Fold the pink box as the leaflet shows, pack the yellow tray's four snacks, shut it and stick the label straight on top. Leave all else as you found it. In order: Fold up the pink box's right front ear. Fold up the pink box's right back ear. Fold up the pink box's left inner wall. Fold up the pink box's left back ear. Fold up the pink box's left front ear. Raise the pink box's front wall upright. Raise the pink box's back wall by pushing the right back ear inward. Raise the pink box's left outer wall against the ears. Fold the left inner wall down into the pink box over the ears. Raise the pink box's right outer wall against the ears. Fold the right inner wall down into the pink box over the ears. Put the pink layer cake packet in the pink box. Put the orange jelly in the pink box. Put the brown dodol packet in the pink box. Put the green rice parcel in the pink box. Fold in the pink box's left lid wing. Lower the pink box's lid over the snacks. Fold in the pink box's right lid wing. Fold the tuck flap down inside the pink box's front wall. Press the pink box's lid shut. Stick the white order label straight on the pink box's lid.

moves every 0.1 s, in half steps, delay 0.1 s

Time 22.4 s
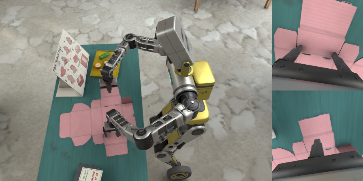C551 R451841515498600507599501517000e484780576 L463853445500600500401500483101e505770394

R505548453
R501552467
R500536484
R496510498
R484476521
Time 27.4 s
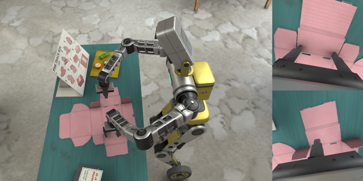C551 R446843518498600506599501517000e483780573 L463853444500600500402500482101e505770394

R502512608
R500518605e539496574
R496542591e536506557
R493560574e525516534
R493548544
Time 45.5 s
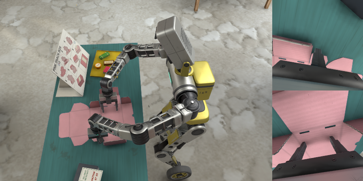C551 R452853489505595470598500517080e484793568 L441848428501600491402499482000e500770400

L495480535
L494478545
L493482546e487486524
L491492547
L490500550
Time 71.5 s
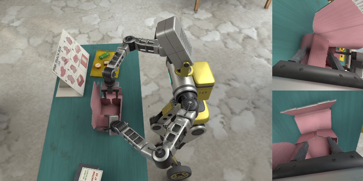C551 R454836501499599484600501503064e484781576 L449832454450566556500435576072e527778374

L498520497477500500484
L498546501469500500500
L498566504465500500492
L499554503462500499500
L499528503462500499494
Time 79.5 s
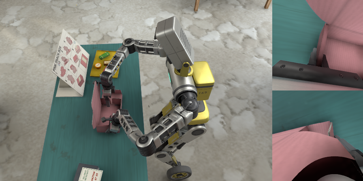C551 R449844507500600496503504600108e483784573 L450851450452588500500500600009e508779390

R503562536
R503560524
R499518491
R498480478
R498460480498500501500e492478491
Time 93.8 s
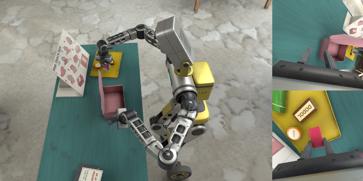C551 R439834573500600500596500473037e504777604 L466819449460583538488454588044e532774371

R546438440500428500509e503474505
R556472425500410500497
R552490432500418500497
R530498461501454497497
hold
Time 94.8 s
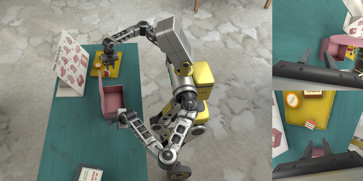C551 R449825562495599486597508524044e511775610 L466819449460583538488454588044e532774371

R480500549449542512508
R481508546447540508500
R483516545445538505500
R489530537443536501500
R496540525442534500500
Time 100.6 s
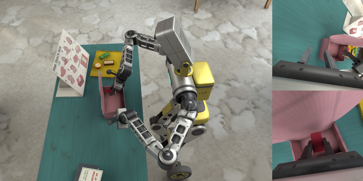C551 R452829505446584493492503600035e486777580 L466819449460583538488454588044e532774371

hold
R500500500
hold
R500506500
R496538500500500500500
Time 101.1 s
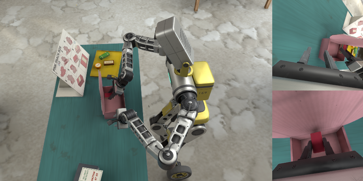C551 R451831503443582492487500599035e485778579 L466819449460583538488454588044e532774371

R491572501
R493580500e503536493
R496570500e503528493
R497550499
R498536501500500500508
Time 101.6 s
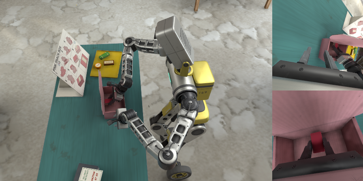C551 R449849503443582492487500599035e486786577 L466819449460583538488454588044e532774371

R500516500
R500504500
hold
R500500500
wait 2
R510464501
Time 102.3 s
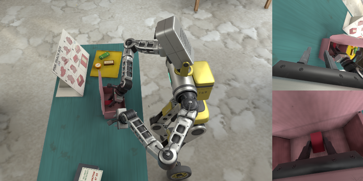C551 R449851503443582492487500599043e486788577 L466819449460583538488454588044e532774371

R520428502501500495500
R526412508505502469500e497464511
R528414511508502444515e496484498
R529426536508502432500e501492506
R531446575506506436505
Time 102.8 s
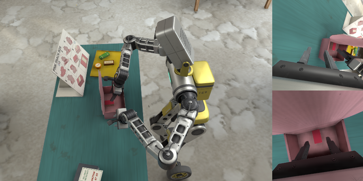C551 R456829509479598498488500599062e486782579 L466819448460583538488454588044e532774371

R521466606503512450500
R511480617502516468500
R501490618501520483500
R492496619500522493500
R479498617501522497500
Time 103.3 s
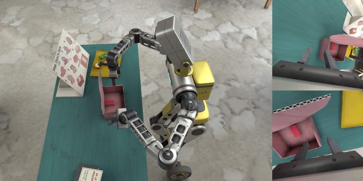C551 R458825537500600499503501600062e497779597 L466819449460583538488454588044e532774371

R467500613502522499500
R450500604500522500500e533490532
R435502599500522500500e516488516
R428502594503520501500
R423504590503518501500
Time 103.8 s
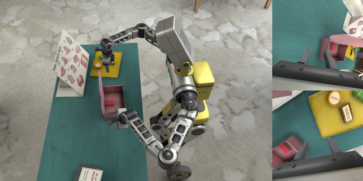C551 R444825565501600499523500597062e504777604 L466819449460583538488454588044e532774371

R422508588501518502500
R422516588501518502500
R428536582501518502500
R437562570501516502500
R458558546501510502500
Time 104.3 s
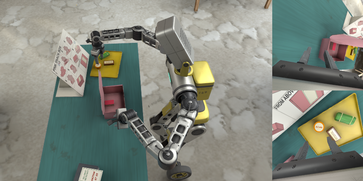C551 R425833588500600499539501592062e496779596 L466819449460583538488454588044e532774371

R481530518
hold
hold
hold
hold
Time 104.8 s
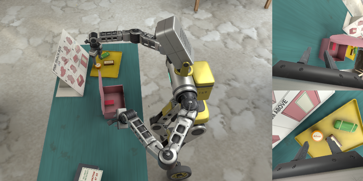C551 R422837590500600500540500592062e494780594 L466819449460583538488454588044e532774371

R499530498
R496560498
R497566499
R499552498
R500536500
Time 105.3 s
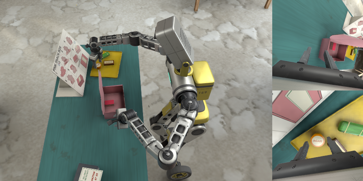C551 R422850590500600500540500592062e494785591 L466819449460583538488454588044e532774371

R500526500
R500512500
R500504500
hold
hold
R500500500500500500497
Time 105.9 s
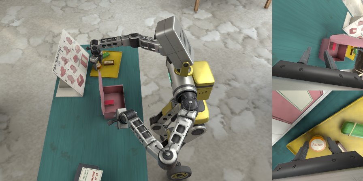C551 R422852590500600500540500592062e493787590 L466819449460583538488454588044e532774371

R500500500500500500496
hold
R500500500500500500497
hold
R500500500500500500497
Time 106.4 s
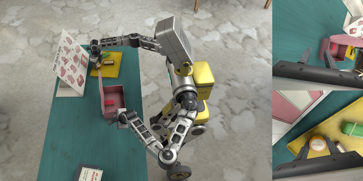C551 R422852590500600500540500592055e493787590 L466819449460583538488454588044e532774371

hold
R500500500500500500497
hold
R500500500500500500497
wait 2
R500492500500500500496
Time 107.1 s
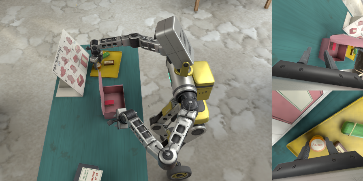C551 R422852590500600500540500592049e493787590 L466819449460583538488454588044e532774371

R500456500500500500509e500474512
R501416497
R512394486500498500500
R527396470500494500500
R549422445499488498500
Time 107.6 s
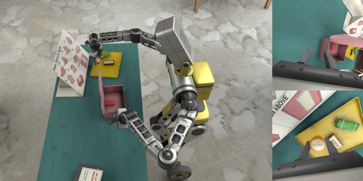C551 R424832587499600500538500592050e496778596 L466819449460583538488454588044e532774371

R568452422499484498500
R579478409501480497500
R583490404499480498500e526498524
R582496403499480498500e515496514
R582500403499480498500e505502504
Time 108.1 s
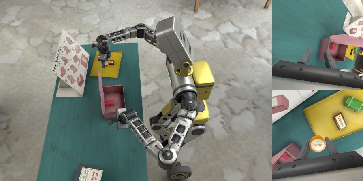C551 R445825564499600500522500598050e504777604 L466819449460583538488454588044e532774371

R573500396499478498500e489506490
R563500390499478498500e474504476
R549502383499478498500
R537504378499476498500
R529506376500476500500
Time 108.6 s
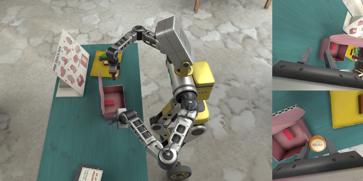C551 R460825534500600500501500600050e496779596 L466819449460583538488454588044e532774371

R524508376498478501500
R523516379498482501500
R522524389499486498500e459512415
R513518432
R504506475498498501500
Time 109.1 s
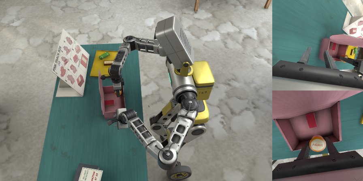C551 R466829505500600500487500599050e484782574 L466819448460583538488454588044e532774371

hold
hold
hold
hold
R499540503
R498580501
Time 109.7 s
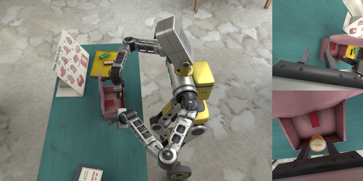C551 R466832505500600500487500599050e484784575 L466819449460583538488454588044e532774371

R496594500
R492582498
R495562499
R497540499500500500510
R500518500500500500506
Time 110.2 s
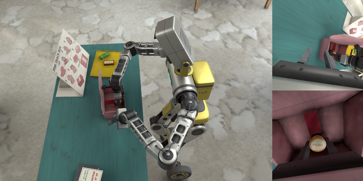C551 R465852505500600500486500599052e486793574 L466819449460583538488454588044e532774371

hold
hold
hold
hold
R500458500e493474504
R500412500
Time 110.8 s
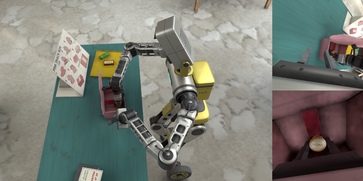C551 R465849505500600500487500599056e486791574 L466819449460583538488454588044e532774371

R500390500
R498396508500500500497
R492424549
R486456590500502500500
R483480612
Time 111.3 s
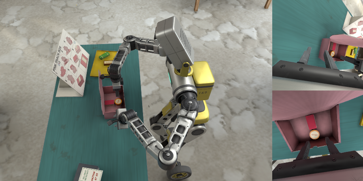C551 R463826515500600500487500599053e487781582 L466819449460583538488454588044e532774371

R481490616500504500500
R481494616502504499500e556486578
R481498616502504499500e558486570
R478500616500504500500e556488560
R475500615500504500500e553490550
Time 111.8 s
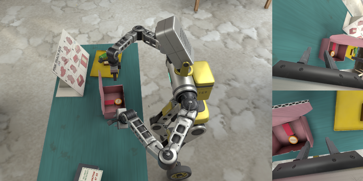C551 R458825546500600499491501600053e502778603 L466819449460583538488454588044e532774371

R472500614502504499500
R470502613502504499500
R470504613500504500500
R470506613
R469510612501504502500
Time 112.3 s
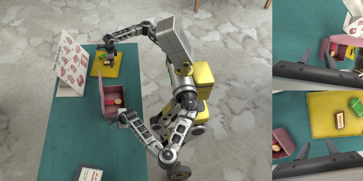C551 R449826580500600499494501600053e513776611 L466819449460583538488454588044e532774371

R471522608
R474548597
R478566581502502499500
R487548545
R497518514501500502500
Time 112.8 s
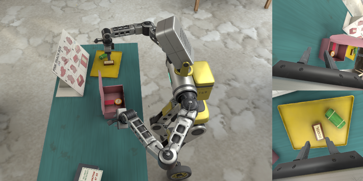C551 R443837600501600500496500600053e514779612 L465819449460583538488454588044e532774371

R500500500
hold
hold
hold
R498500497
R498500497
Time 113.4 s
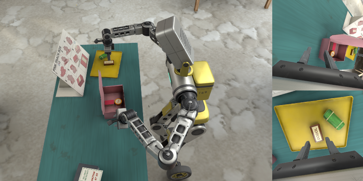C551 R443837600500600500496500600053e514779612 L466819449460583538488454588044e532774371

hold
hold
R500530500500494500503e497498499
R500560500500488500500e498512497
R500564500500490500500e497518495
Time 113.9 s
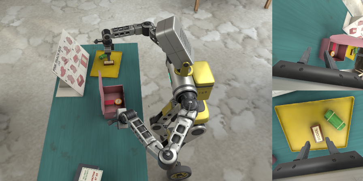C551 R443841600500600500493500600056e514780611 L466819449460583538488454588044e532774371

R500554500
R500538500
R500524500
R500512500
hold
